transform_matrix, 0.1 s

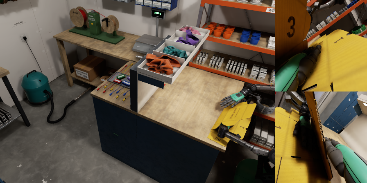R 476 -112 880, 18 22 -96, 57 77 28, 27, tips 50 106 73, 27 143 97, 4 153 102, -17 142 101, -40 123 85. L 456 49 804, -6 -45 -89, -2 89 -45, 30, tips 56 -104 74, 27 -144 96, 5 -154 101, -18 -146 96, -40 -124 84. Base. Camera 532 1271 1982, 39 -67 -63, -86 -51 1
right matrix: -0.800 0.573 0.179 0.476 0.600 0.769 0.222 -0.112 -0.010 0.285 -0.959 0.880; gripper: 0.027; thumb: 0.050 0.106 0.073; index: 0.027 0.143 0.097; middle: 0.004 0.153 0.102; ring: -0.017 0.142 0.101; little: -0.040 0.123 0.085
left matrix: -0.998 -0.022 -0.060 0.456 0.008 0.892 -0.452 0.049 0.064 -0.451 -0.890 0.804; gripper: 0.030; thumb: 0.056 -0.104 0.074; index: 0.027 -0.144 0.096; middle: 0.005 -0.154 0.101; ring: -0.018 -0.146 0.096; little: -0.040 -0.124 0.084
base: 0.000 0.000 0.000

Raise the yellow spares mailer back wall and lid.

right matrix: -0.802 0.571 0.175 0.475 0.597 0.772 0.218 -0.111 -0.010 0.279 -0.960 0.876; gripper: 0.029; thumb: 0.055 0.104 0.074; middle: 0.004 0.153 0.103; ring: -0.018 0.145 0.097
left matrix: -0.996 -0.034 -0.080 0.456 0.001 0.913 -0.407 0.052 0.087 -0.406 -0.910 0.797; gripper: 0.027; index: 0.027 -0.142 0.098; middle: 0.005 -0.148 0.107; ring: -0.018 -0.138 0.104; little: -0.040 -0.117 0.091
